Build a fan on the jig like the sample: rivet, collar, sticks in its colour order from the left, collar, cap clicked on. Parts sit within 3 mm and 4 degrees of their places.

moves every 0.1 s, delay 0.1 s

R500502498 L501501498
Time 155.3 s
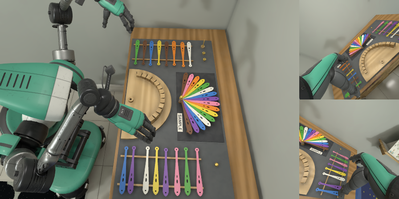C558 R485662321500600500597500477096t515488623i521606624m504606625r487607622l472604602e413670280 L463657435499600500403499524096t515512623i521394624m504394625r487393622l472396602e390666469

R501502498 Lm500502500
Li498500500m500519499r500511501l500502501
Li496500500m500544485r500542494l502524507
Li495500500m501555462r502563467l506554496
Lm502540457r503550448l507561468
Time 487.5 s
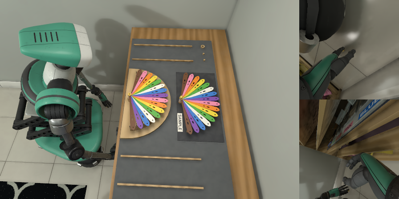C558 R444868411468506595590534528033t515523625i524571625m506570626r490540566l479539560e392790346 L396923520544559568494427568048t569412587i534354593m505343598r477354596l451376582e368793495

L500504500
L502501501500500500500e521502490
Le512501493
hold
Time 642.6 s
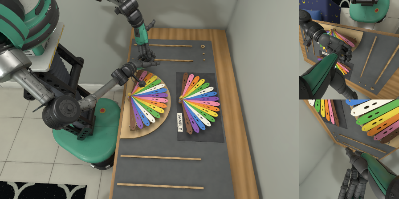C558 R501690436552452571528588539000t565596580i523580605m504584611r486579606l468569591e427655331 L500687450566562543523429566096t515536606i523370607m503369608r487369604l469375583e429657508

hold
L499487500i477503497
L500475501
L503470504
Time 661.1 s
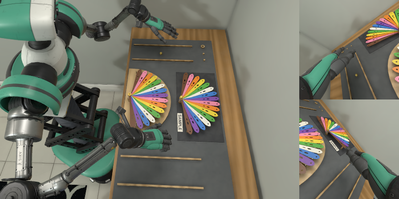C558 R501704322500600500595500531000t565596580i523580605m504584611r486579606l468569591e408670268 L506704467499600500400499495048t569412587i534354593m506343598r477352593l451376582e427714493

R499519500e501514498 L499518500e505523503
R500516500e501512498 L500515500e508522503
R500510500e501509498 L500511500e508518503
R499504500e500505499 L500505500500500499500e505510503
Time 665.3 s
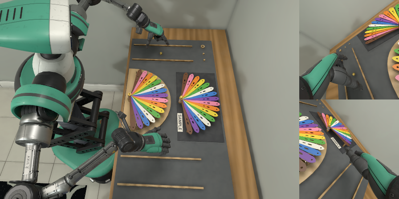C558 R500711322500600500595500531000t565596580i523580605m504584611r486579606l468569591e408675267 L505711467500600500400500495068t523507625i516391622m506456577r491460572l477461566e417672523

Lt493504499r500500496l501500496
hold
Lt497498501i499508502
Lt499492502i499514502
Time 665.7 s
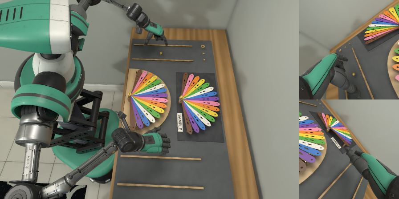C558 R500711322500600500595500531000t565596580i523580605m504584611r486579606l468569591e408675267 L505711467500600500400500495072t516513623i516395624m506456575r490460566l478461560e417672523

L500500501501499500500t500487501i500516501
L502502502503497500500t500488500i500512500
L503503503506496501500t500490500i500511500
L505504503508495501500t500489500i500512500e515504497
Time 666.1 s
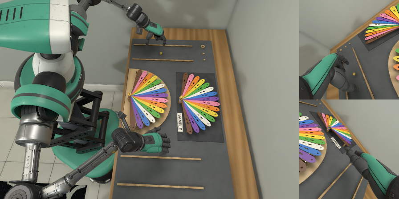C558 R500711322500600500595500531000t565596580i523580605m504584611r486579606l468569591e408675267 L506711467500600503400500492048t515498624i515413625m506456575r490460566l478461560e420673522

L505504504509494501500t500487500i500512500
L506504504509493501500t500489500i500512500
L505505504509493501500t500490500i500511500
L506505505510493502500t500491500i500506500
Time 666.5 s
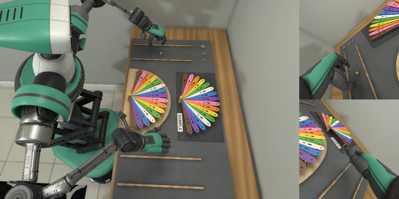C558 R500711322500600500595500531000t565596580i523580605m504584611r486579606l468569591e408675267 L508713469497599515401500484027t515485625i515428626m506456575r490460566l478461560e427675520

L505505505510493502500t500490500i500504500
L506505504510493502500t500500499i500504499m500500499
L506505504509493502500t500500499i500504499m500500498r500500499l501499499
L506505505509493503500t500496500i499500500m500501500r499500500l501500500
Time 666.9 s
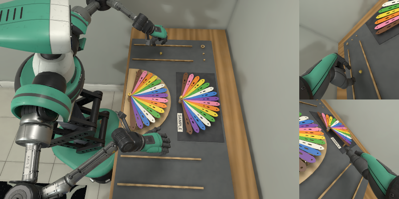C558 R500711322500600500595500531000t565596580i523580605m504584611r486579606l468569591e408675267 L510715472493596528403500474017t515478624i515435625m506456574r490460566l478461560e435678516

L506505505509493503500t500496500i500501500m500500499l500500499
L506505505509493503500m500500499r500499499l500500499
L506505505509493503500t500499500i500499500m500500501r500500501l500500501
L505505505508493503500t500498500l500500501
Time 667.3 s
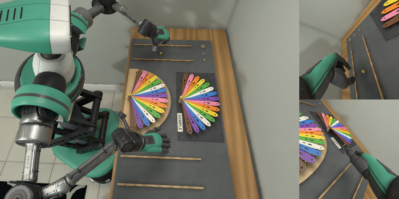C558 R500711322500600500595500531000t565596580i523580605m504584611r486579606l468569591e408675267 L512717474485591538407500465013t515474624i515436625m506456573r490460565l479461559e442681512

L504505504507494503500m500500501r500500501
L503507502505497502500t500499500
L502511501503499501500
L500518501e501502499
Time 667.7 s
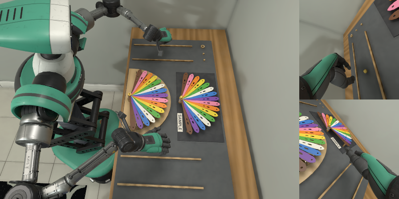C558 R500711322500600500595500531000t565596580i523580605m504584611r486579606l468569591e408675267 L514720476479587545409500458012t515473624i515434625m506456574r490460566l478461560e446682509

L500524500
L500525500
L500523500500500500500
L499517500
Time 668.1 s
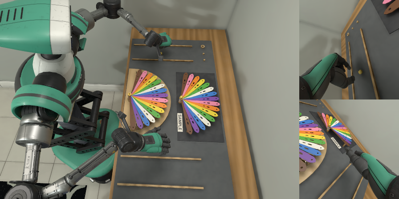C558 R500711322500600500595500531000t565596580i523580605m504584611r486579606l468569591e408675267 L514729476479587545409500458012t515473624i515434625m506456574r490460566l478461560e446685509

L500509500
L500503500
L500501500
hold
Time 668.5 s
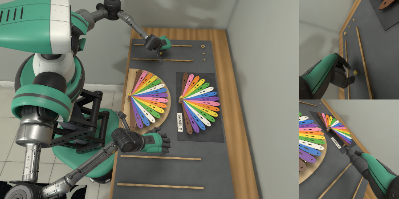C558 R500711322500600500595500531000t565596580i523580605m504584611r486579606l468569591e408675267 L514733476479587545409500458012t515473624i515434625m506456574r490460566l478461560e446686509

hold
hold
L500501500
L500502500
L500505500
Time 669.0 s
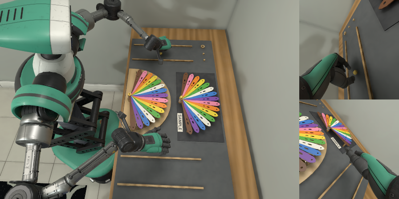C558 R500711322500600500595500531000t565596580i523580605m504584611r486579606l468569591e408675267 L514733476479587545409500458012t515473624i515434625m506456574r490460566l478461560e446686509

L500506500
L499507500
L499507500
L500507500
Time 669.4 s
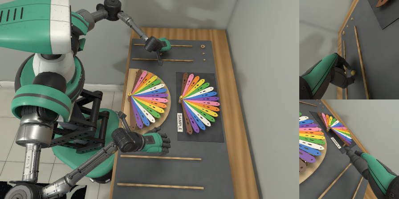C558 R500711322500600500595500531000t565596580i523580605m504584611r486579606l468569591e408675267 L514736476479587545409500458012t515473624i515434625m506456574r490460566l478461560e446687509

L500505500
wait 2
L500500500t500498500i500502500
Lt500496500i500504500
Li500504500
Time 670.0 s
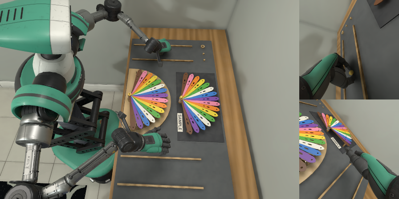C558 R500711322500600500595500531000t565596580i523580605m504584611r486579606l468569591e408675267 L514738476479587545409500458011t515472624i515435625m506456574r490460566l478461560e446687508

Lt500496500i500505500
Lt500496500i500505500
Lt500496500i501505500
Lt500496500i501506500
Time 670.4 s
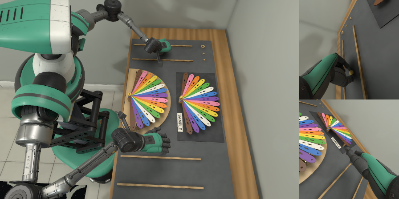C558 R500711322500600500595500531000t565596580i523580605m504584611r486579606l468569591e408675267 L514737476479587545409500458004t515468624i515439626m506457574r490460566l478461560e446687508

Lt500499500i500503499
Lt501498499i501505498m500500499r500500499l501500499
Lm500500498r500500498l501500498
Li501503499m500500497r500500497
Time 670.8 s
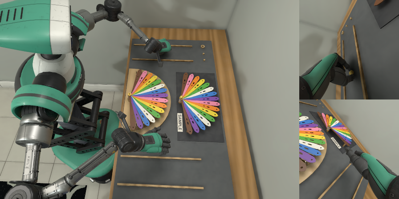C558 R500711322500600500595500531000t565596580i523580605m504584611r486579606l468569591e408675267 L514737476479587545409500458003t515467624i516441626m506456574r490460566l479461559e446687508

Lt500497499l500499498
hold
hold
hold
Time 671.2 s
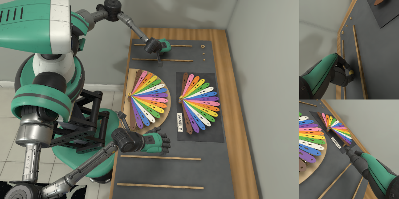C558 R500711322500600500595500531000t565596580i523580605m504584611r486579606l468569591e408675267 L514737476479587545409500458003t515467624i516441626m507456571r490460563l479460557e446687508

hold
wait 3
L500499500
L500497500
L500492500
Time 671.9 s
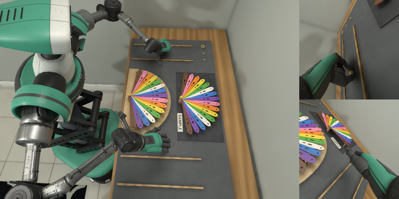C558 R500711322500600500595500531000t565596580i523580605m504584611r486579606l468569591e408675267 L514737476479587545409500458003t515467624i516441626m507456571r490460563l479460557e446687508

L500487500
L500486500
L500488500
hold
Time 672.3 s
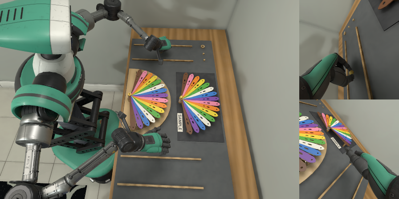C558 R500711322500600500595500531000t565596580i523580605m504584611r486579606l468569591e408675267 L514732476479587545409500458003t515467624i516441626m507456571r490460563l479460557e446686509

L500497500
hold
hold
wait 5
L500500500499501500500
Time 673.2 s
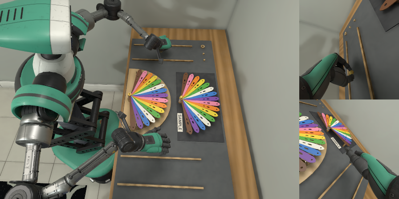C558 R500711322500600500595500531000t565596580i523580605m504584611r486579606l468569591e408675267 L514732476479587545409500458003t515467624i516441626m507456571r490460563l479460557e446686509

L499500500498502499500t502498499i500503499m500500499r500499499
L499500501495506498500
L499499502492510497500
L498498503489513496500
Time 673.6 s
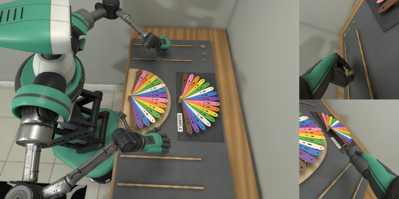C558 R500711322500600500595500531000t565596580i523580605m504584611r486579606l468569591e408675267 L514732476484590541406499466004t517468624i516441625m507456570r490459562l479460557e441684512

L498498503487515496500t499497500
L498499504486517496500
L499500504485517497500
L499499504485517498500
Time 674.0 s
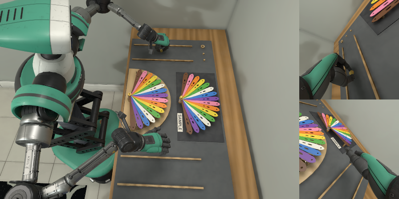C558 R500711322500600500595500531000t565596580i523580605m504584611r486579606l468569591e408675267 L514732477497597525401500488004t516467624i516441625m507456570r490459562l479460557e428680519

L499499504485517500500
L500499504485517500500
L500499504485517501500
L500500504485517502500
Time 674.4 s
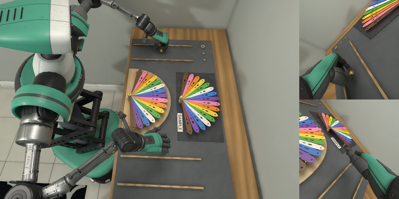C558 R500711322500600500595500531000t565596580i523580605m504584611r486579606l468569591e408675267 L514732477500600505401499512003t515467624i516441625m507456570r490459562l479460557e418675523

L501500504485517503500
L502500504486516503500
L502499504486516504500
L501500503486517505500
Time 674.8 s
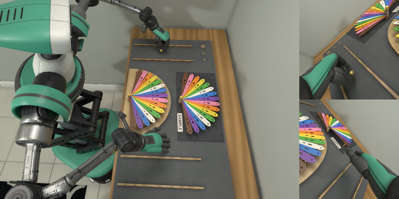C558 R500711322500600500595500531000t565596580i523580605m504584611r486579606l468569591e408675267 L514732478494599486406499534003t515467624i516441625m507456570r490459562l479460557e416674523

L501500503486517506500
L502500502487517507500
L502500502487517507500
L502501501488517508500e526510491
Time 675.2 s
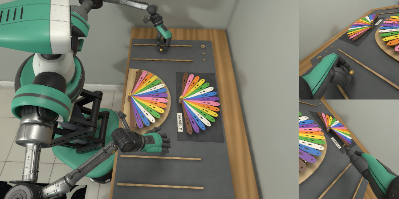C558 R500711322500600500595500531000t565596580i523580605m504584611r486579606l468569591e408675267 L514732479480593471417500555003t515467624i516441625m507456570r490459562l479460557e423678521

L502501501489517509500
L502500501489517509500
L502501501490517510500
L503501502491517511500
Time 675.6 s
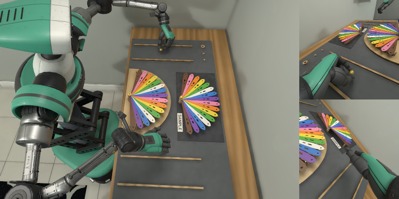C558 R500711322500600500595500531000t565596580i523580605m504584611r486579606l468569591e408675267 L514732479461584463432500573003t515467624i516441625m507456570r490459562l479460557e436683515

L503501501492517511500
L502502501493515511500
L501502500494513510500
L500504500496509507500
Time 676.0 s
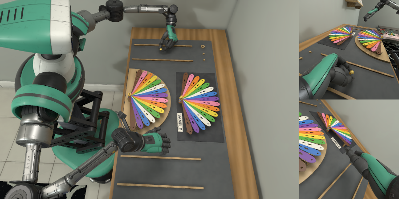C558 R500711322500600500595500531000t565596580i523580605m504584611r486579606l468569591e408675267 L515732479441573465449501586003t515467624i516441625m507456570r490459562l479460557e453687502

L500506500499505504500
L500507501
L500507501
L500505501500500500500
